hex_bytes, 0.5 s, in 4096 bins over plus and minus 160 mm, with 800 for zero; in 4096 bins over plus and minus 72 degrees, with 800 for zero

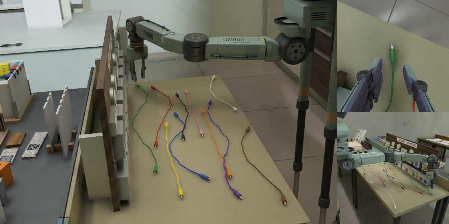R -184 662 1915, -6 99 12, 89 0 46, 35. Base. Camera 723, -3 41 91, 100 7 0

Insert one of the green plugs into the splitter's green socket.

8047F094380C7F37D3DC5800800800
